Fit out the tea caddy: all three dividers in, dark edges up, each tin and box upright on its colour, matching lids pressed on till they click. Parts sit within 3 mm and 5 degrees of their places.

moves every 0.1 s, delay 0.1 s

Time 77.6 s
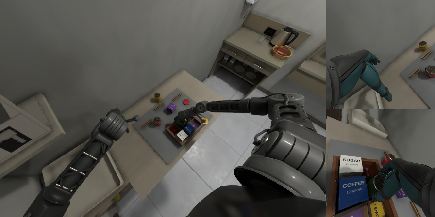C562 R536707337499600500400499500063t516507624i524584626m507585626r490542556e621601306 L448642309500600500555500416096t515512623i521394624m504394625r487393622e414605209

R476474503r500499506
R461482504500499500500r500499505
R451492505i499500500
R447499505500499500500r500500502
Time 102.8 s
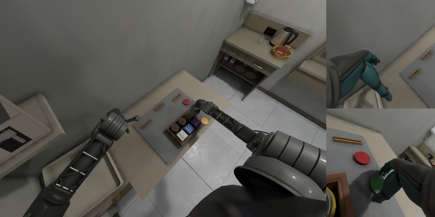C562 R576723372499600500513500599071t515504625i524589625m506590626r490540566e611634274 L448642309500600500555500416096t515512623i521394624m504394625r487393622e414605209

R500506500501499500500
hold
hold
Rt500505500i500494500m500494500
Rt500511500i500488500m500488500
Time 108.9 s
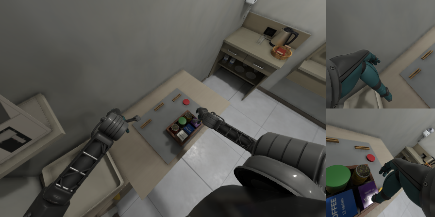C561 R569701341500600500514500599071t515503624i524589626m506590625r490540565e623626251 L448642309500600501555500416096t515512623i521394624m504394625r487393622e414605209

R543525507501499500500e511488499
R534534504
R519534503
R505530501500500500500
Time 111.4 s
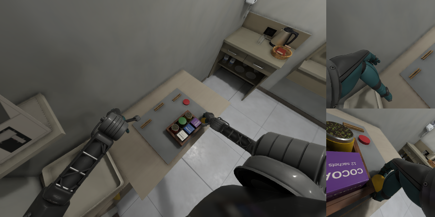C561 R587725344500600501513499599056t515511625i524582626m506582625r490540566e621628251 L448642309500600501555500416096t515512623i521394624m504394625r487393622e414605209

Rt500506500i500498500m500500499r500500497
Rt500507499
R500497500t501509499i499494499m500495499r500500497
R500489500i499493499r500500497
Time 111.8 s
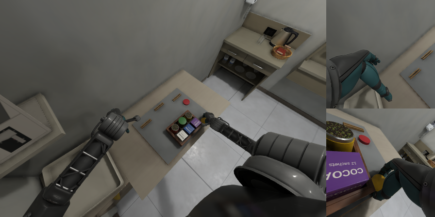C561 R587725343500600501513499599056t515512625i524582626m506583625r490540564e622628251 L448642309500600501555500416096t515512623i521394624m504394625r487393622e414605209

R498476501m500494500e513487502
R495465501t500509500r500500497e517483502
R487460502t500510499m500496500e513486502
R477460503499501500500r500501497e506493504
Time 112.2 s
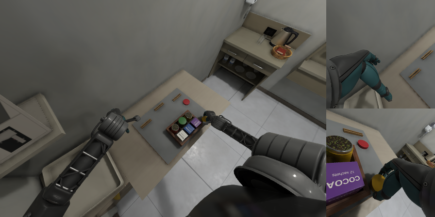C562 R586716344500600501513499599055t515511624i523581625m506581625r490540560e626623251 L448642309500600501555500416096t515512623i521394624m504394625r487393622e414605209

R466467504e498503508
R458477506500501500500e489513512
R453486506500501500500r500501499e481520515
R451491507500501500500e475523517
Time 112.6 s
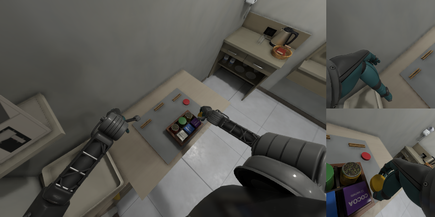C561 R572701345500600500514500599054t515512624i523581625m506581625r490541557e626624254 L448642309500600500555500416096t515512623i521394624m504394625r487393622e414605209

R457497506500501500500e475521516
R468504504r500501499
R480506502
R490504501
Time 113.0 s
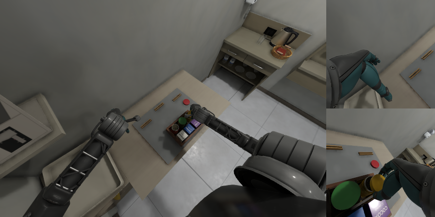C561 R555700348500600500515500599054t515512624i523581625m506581625r490542557e616633261 L448642309500600501555501416096t515512623i521394624m504394625r487393622e414605209

R497502501
R499501500
hold
hold
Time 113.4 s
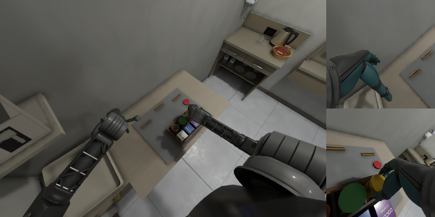C561 R551701348500600500515500599054t515512624i523581625m506581625r490543556e613635262 L448642309500600501555500416096t515512623i521394624m504394625r487393622e414605209

R500500500500501500500
hold
hold
R500501501
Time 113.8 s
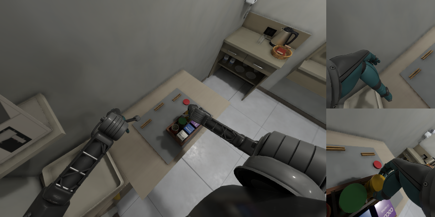C562 R551702348500600500516500599054t515512624i523581625m506581625r490543556e613635261 L448642309500600501555500416096t515512623i521394624m504394625r487393622e414605209

R500502501
R500505500
R500507499
R500506499
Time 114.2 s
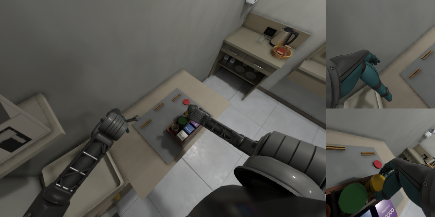C561 R551703348500600500516500599054t515512624i523581625m506581625r490543556e613635262 L448642309500600501555500416096t515512623i521394624m504394625r487393622e414605209

R500504500
R500503500
hold
hold
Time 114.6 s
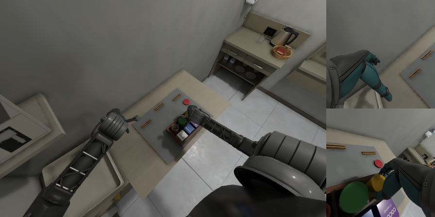C561 R551705348500600500516500599054t515512624i523581625m506581625r490543556e612636261 L448642309500600501555500416096t515512623i521394624m504394625r487393622e414605209

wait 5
R500501499
hold
hold
Rt500505500i500497500m500498500
R500500500t500499500i500499500m500499500
R501499500t500498500i500502500m500502500
R501498500t500496500i500504500m500504500
R500494500t500493500i500509500m500509500r500499502
R500489502i500507500m500507500r500499505
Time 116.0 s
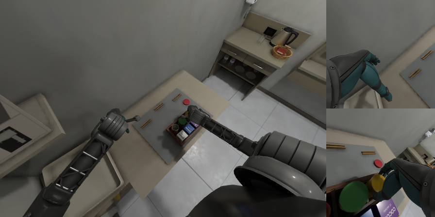C562 R551704348500600500516500599059t515509624i524583625m506584625r490543556e612636261 L448642309500600501555500416096t515512623i521394624m504394625r487393622e414605209

R501486513t500497500m500504500r500499505
R502487526500499500500r500499506
R502492538r500499505e497498529
R502499544500499500500r500499504
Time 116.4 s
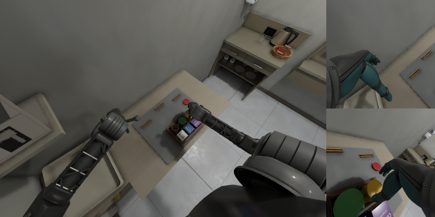C562 R552699353500600500516500599071t515504624i524590625m506590625r490541562e612635265 L448642309500600501555500416096t515512623i521394624m504394625r487393622e414605210

R503504546500498500500
R503507546
R503512544501499500500
R502518541501499500500
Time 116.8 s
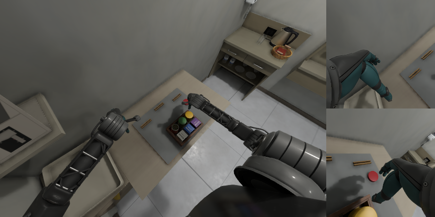C562 R553700371500600500514500599071t515504624i524590625m506590625r490540566e608635279 L448642309500600501555501416096t515512623i521394624m504394625r487393622e414605209

R502527534
R501533526
R500532514501499500500
R500526505
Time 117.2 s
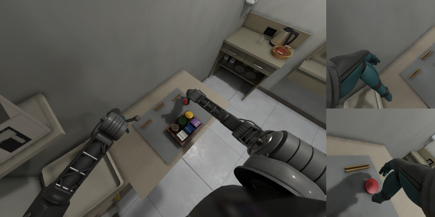C561 R554711388499600500513500599071t515504624i524590625m506590625r490540566e597636289 L448642309500600501555501416096t515512623i521394624m504394625r487393622e414605209

R500516501
R500507500
R500502501
R500501500
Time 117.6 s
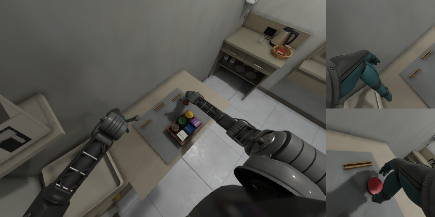C562 R554719390499600501512499599071t515504624i524590625m506590625r490540566e593637291 L448642309500600501555501416096t515512623i521394624m504394625r487393622e414605210

hold
hold
hold
R499508500
R499516500
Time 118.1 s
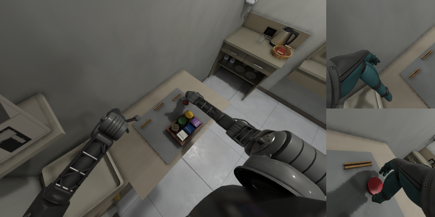C562 R554719390500600501512499599071t515504624i524590625m506590625r490540566e593637291 L448642309500600501555500416096t515512623i521394624m504394625r487393622e414605209

R499516499499500500500
R499511500
R500506501
R500502500
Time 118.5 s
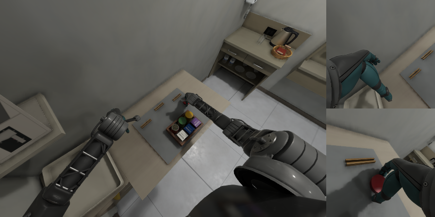C562 R554725390500600500512500599071t515504624i524590625m506590625r490540566e589638292 L448642309500600501555500416096t515512623i521394624m504394625r487393622e414605210

hold
hold
R500501499t500506500i500493500m500494500
R500500499t500502500i500498500m500499500
Rt500507500i500497500m500496500r500500499
